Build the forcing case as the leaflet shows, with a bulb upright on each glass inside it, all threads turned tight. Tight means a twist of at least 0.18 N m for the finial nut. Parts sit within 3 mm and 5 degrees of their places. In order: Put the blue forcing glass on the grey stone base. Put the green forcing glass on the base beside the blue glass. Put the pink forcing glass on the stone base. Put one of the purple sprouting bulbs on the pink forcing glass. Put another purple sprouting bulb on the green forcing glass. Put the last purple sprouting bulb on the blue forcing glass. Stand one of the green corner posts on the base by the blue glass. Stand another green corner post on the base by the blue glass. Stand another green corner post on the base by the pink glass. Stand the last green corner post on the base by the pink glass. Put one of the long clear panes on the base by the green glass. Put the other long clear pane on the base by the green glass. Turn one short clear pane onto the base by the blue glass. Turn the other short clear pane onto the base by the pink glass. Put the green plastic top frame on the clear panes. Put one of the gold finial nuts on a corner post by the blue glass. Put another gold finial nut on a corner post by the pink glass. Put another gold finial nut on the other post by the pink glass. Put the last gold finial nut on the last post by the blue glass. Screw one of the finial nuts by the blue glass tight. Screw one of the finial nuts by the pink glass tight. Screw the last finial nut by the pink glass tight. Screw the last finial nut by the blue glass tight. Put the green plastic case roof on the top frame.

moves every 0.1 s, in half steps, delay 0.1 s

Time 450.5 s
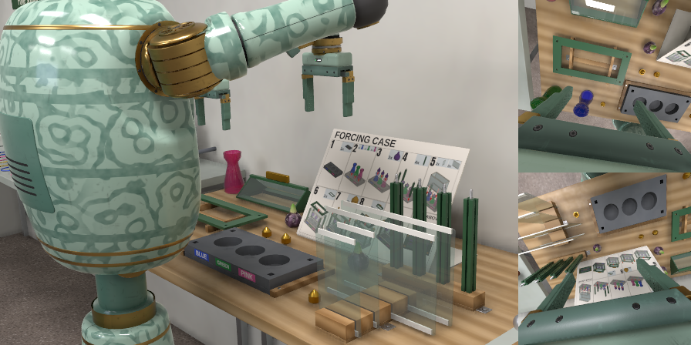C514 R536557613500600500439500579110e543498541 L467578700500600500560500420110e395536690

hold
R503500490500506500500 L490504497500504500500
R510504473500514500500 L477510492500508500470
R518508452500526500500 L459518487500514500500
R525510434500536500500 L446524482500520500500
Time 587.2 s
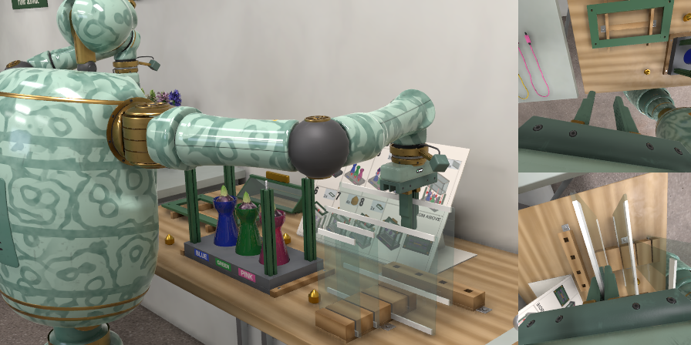C514 R567602551500600500422500437002e520551496 L408572712499600500535501406034e340538697

R494400506
R491392511
R487390515
R481392520
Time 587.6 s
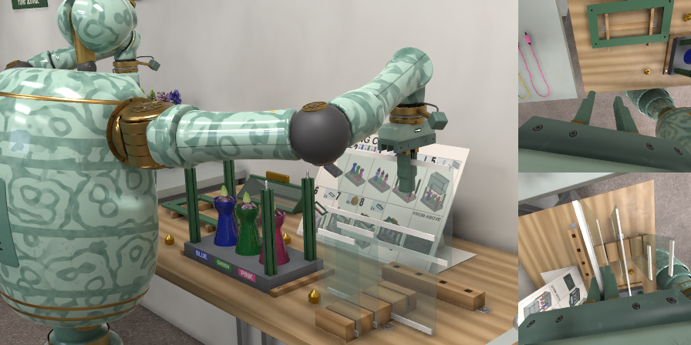C514 R565582553500600500422500437002e521545498 L408572712499600501535501406034e340538697

R476394528e504444528
R469400537e500432530
R461404545502500500500e494424531
R454418554e493430535
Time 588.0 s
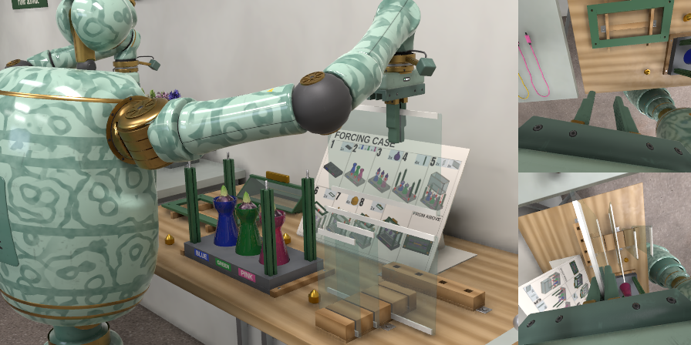C514 R560560558500600500423500437002e522534504 L408572712499600501535501406034e340537697

R447426564e493438539
R439444571e500454546
R434460577
R430478582
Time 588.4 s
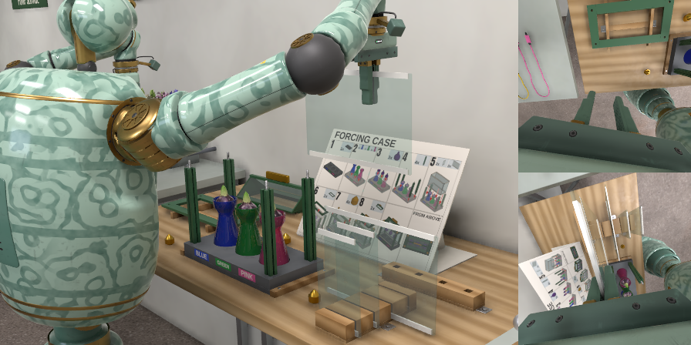C514 R549545572500600501422501437002e521521512 L408572712499600501535501406034e340538697

R430488584
R430492584
R429492586
R429494586
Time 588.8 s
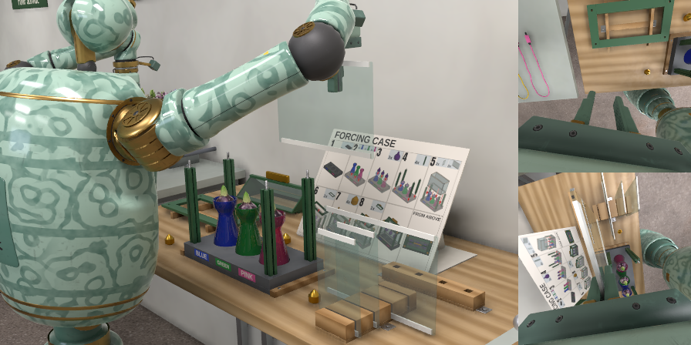C514 R535541589500600500422500437002e523517525 L408572712499600501535501406034e340538697

R428496584
R428502584502500502500
R430510584
R434526579
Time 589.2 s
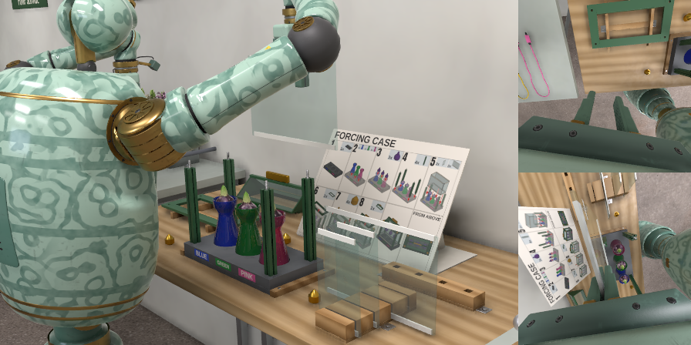C514 R519541608500600500422500437002e523516542 L408572712499600501535501406034e340538697

R440542573
R456554552
R474558530
R489550515
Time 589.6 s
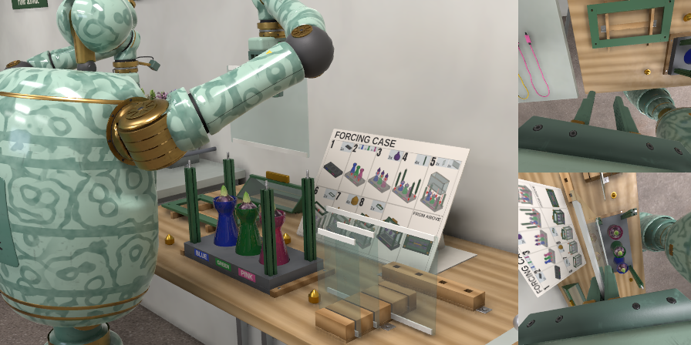C514 R507549623500600500422500437002e522521557 L408572712499600500535501406034e340538697

R496536504
R498518500
hold
R500498498
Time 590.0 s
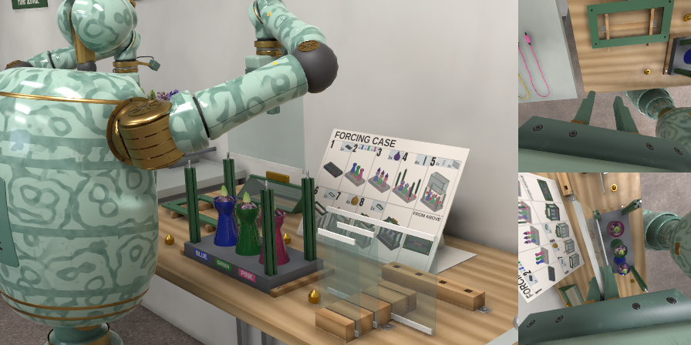C514 R506557625500600500422500437002e524527559 L408572712499600500535501406034e340538697

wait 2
R500500498
R502504498
R502506498
R500508500
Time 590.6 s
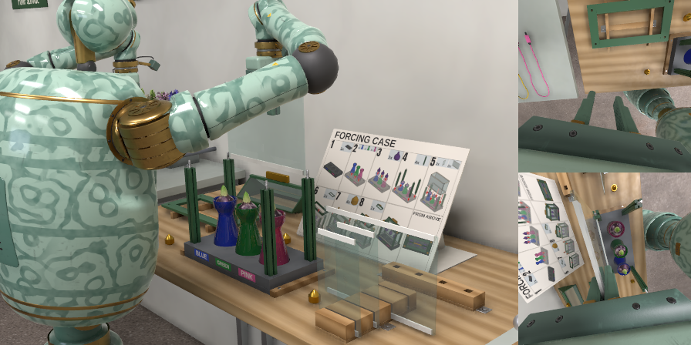C514 R506558624500600500422500437002e524528558 L408572712499600500535501406034e340538697

R498510500
R498510498
R500504498
hold
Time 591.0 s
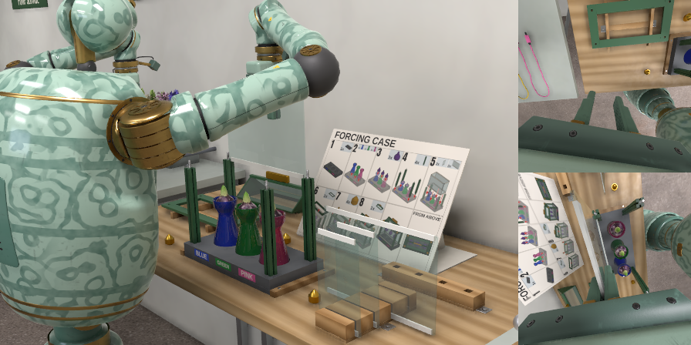C514 R506560624500600500422500437002e525529558 L408572712499600500535501406034e340538697

hold
hold
R500522500
R500550500
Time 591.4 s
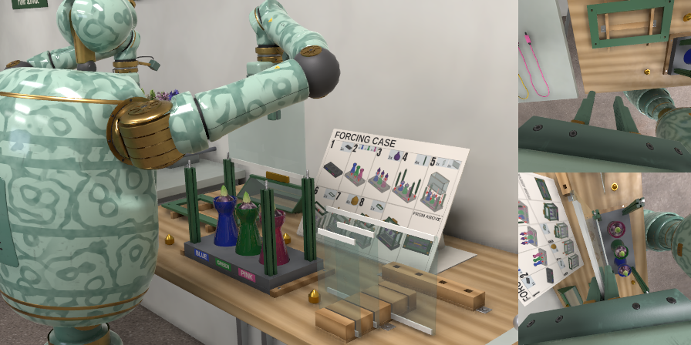C514 R506561624500600500422500437002e525529558 L408572712499600500535501406034e340538697

R500578498
R498594498
R498602498e510574499
R498602498e508576495
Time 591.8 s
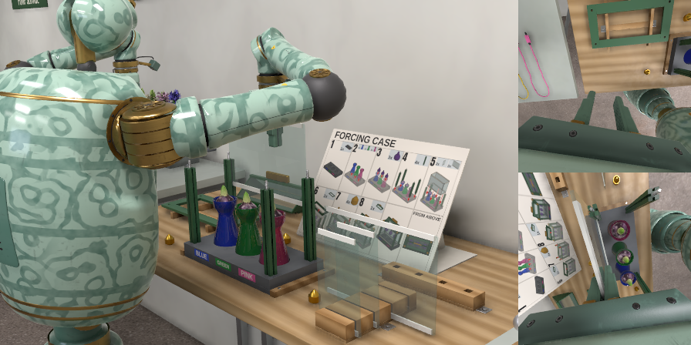C514 R506579625500600500422500437002e527540557 L408572712499600500535501406034e340538697

R500598500
R498590498
R498570498
R498550498
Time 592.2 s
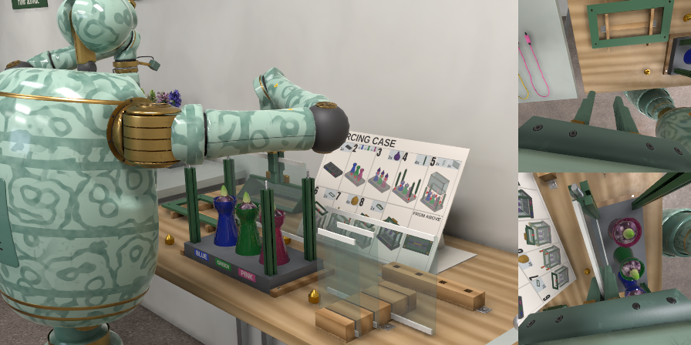C514 R506600624500600500422500437002e528555556 L408572712499600500535501406034e340538697

R500534500
R500522500
hold
R498500498
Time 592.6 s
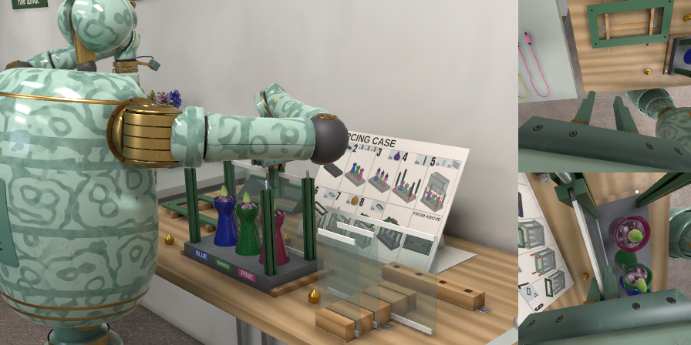C514 R507607625500600500422500437002e528560556 L408572712499600500535501406034e340538697

hold
R500500498500500502500
hold
hold
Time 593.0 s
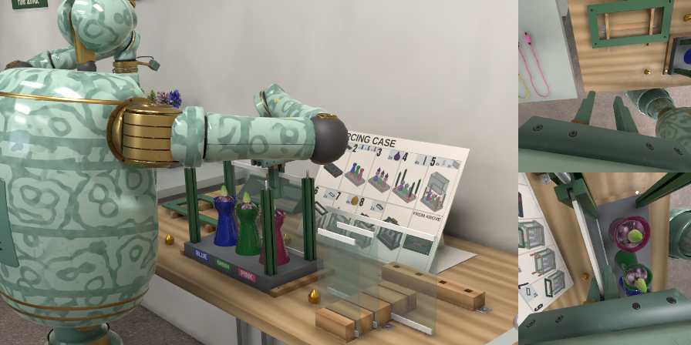C514 R507607625500600500422500437002e528560556 L408572712499600500535501406034e340538697

R498500500500500500517
hold
hold
hold
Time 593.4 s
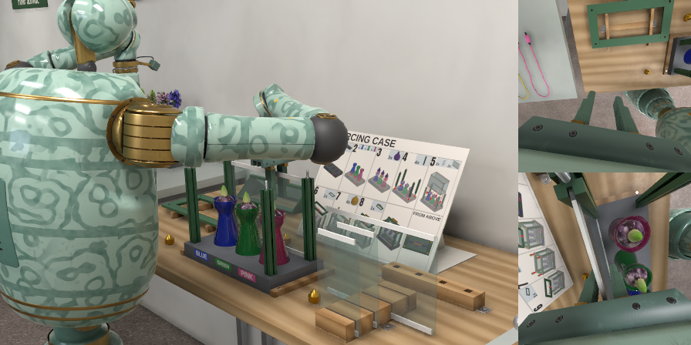C514 R507607625500600499422500437019e528560556 L408572712499600500535501406034e340538697

R500494498
R500474498
R500448500
R500424500
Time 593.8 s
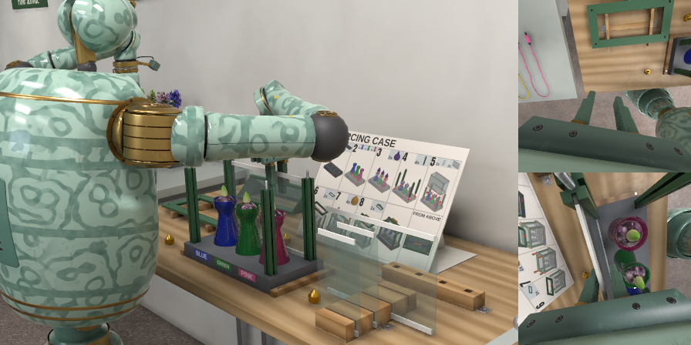C514 R507603624500600500422500437019e528559556 L408572712499600500535501406034e340538697

R500412498500496500500
R507424485500480500500
R516442471500462500506
R526460454500440502500
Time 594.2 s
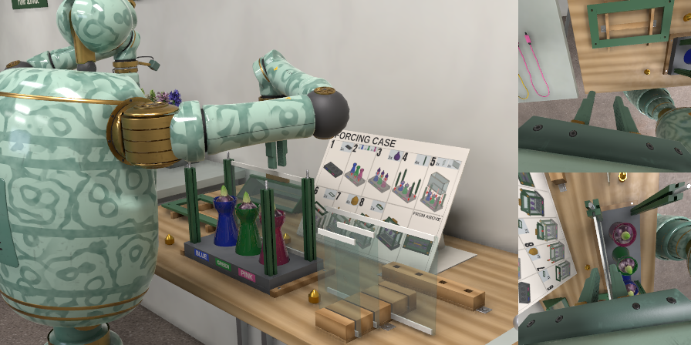C514 R507587623500600500429500429022e528548556 L408572712499600500535501406034e340538697

R533470441498422502500
R537480435498414500500
R539486433500410500500
R537492433500408500500
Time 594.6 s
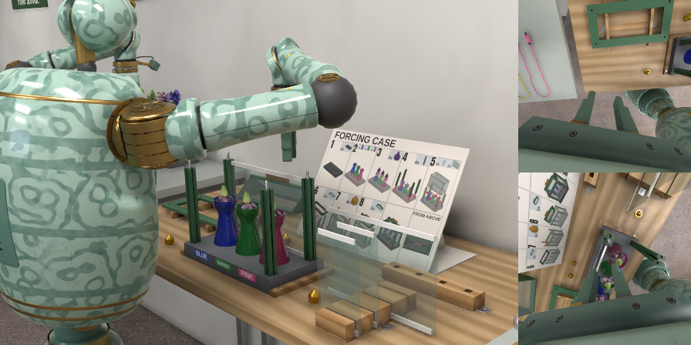C514 R515581610499600500479500402025e530541543 L408572712499600500535501406034e340538697

R537496433500408500500
R537500433500410500500
R539500433500410500500
R537502435498410500500
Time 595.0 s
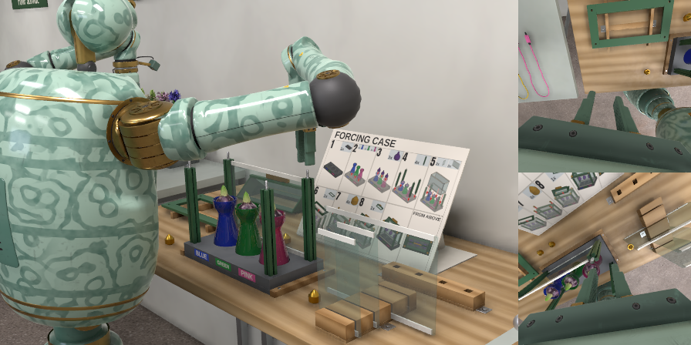C514 R523581596499600500545500411025e529538526 L408572712499600500535501406034e340538697

R539504435498408500500
R539506433500408500500
R537506435500410500500
R537508435500410498500
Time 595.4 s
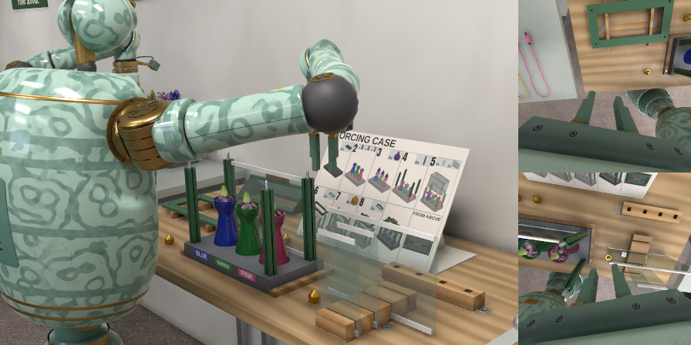C514 R531582582499600500591501458025e526537512 L408572712499600500535501406034e340538697

R537512435500408498500
R537520433500408500500
R537526433498410500500
R533532441498420500500
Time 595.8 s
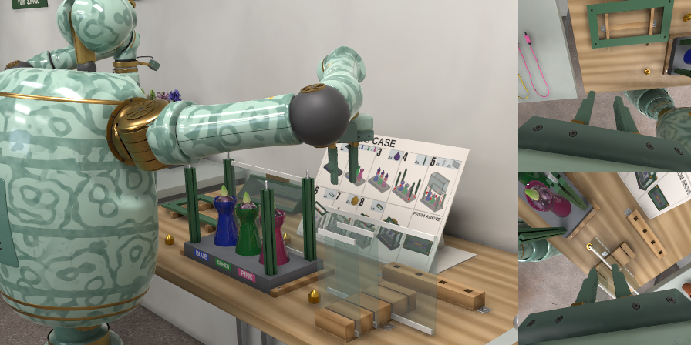C514 R539585568500600500597500524025e521540499 L408572712499600500535501406034e340538697

R528538452500432500500
R518540469500456500500
R509536483500478500500
R502520496500492498500
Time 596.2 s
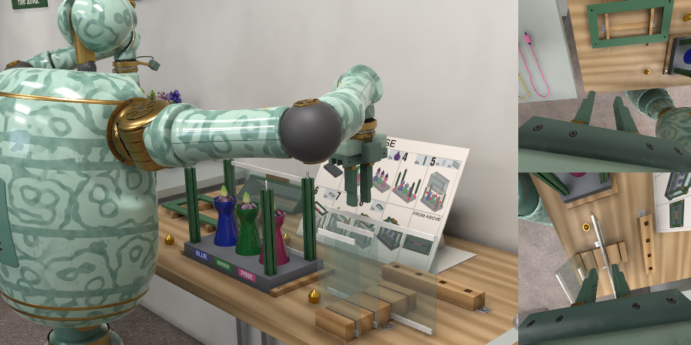C514 R545593559500600500579500561025e517544492 L408572712499600500535501406034e340538697

R500506500
R500498500500500500500
hold
hold
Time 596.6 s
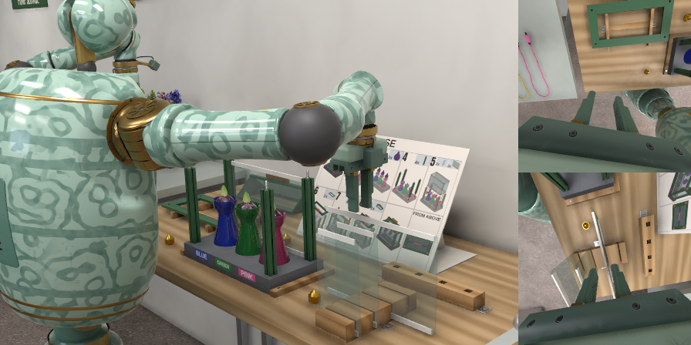C514 R545595558500600500578500563025e517545492 L408572712499600500535501406034e340538697

R496514500
R494530502
R496544502
R498552500
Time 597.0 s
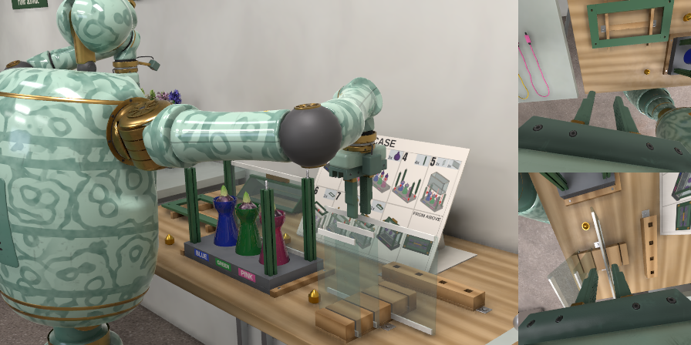C514 R544600559500600500578500563025e517546492 L408572712499600501535501406034e340538697

R500558500
R500556500
R498544498
R498528498
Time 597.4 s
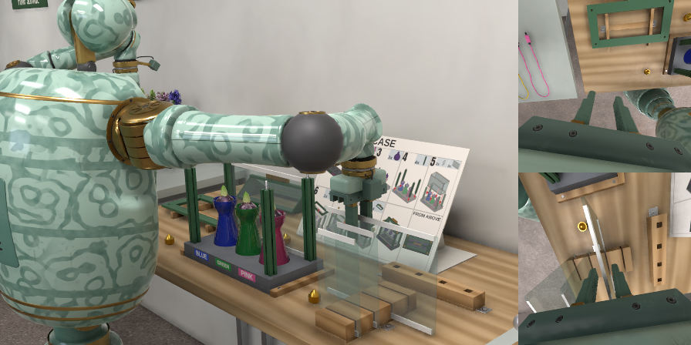C514 R544612559500600500578500563025e518548492 L408572712499600500535501406034e340538697

R500514500
R500504500
hold
R500498500500500500474
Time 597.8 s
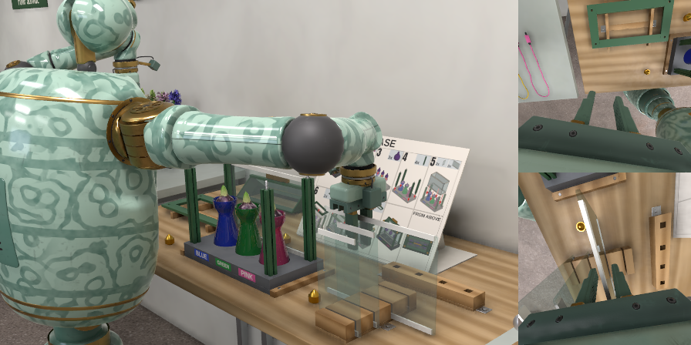C514 R544615559500600500578500563025e518549492 L408572712499600500535501406034e340538697

R500498500
hold
hold
R498496498
R498476498
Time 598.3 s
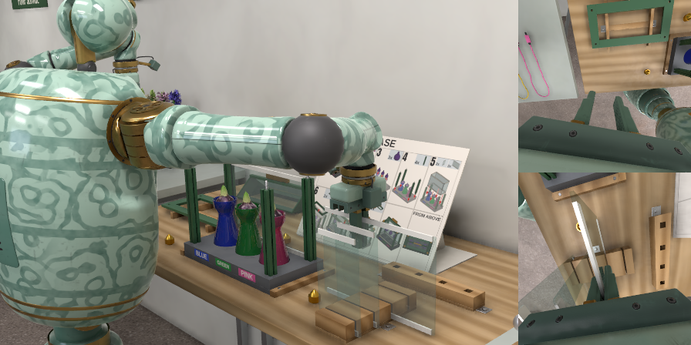C514 R544614559500600500578500563002e518549492 L408572712499600500535501406034e340538697

R500456500
R500450500
R500458500
R500474500
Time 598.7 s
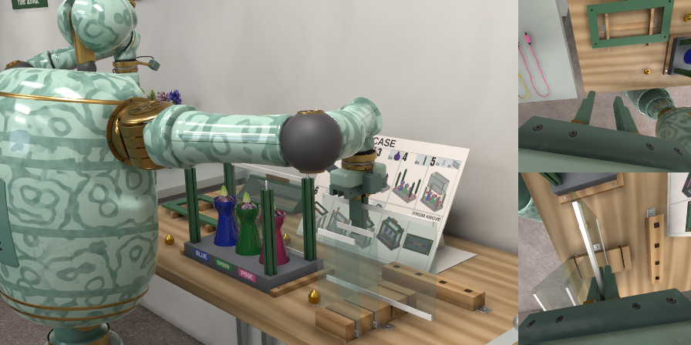C514 R544606559500600500578500563002e517548492 L408572712499600501535501406034e340538697

hold
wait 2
R498498498
R498494498
R498472500
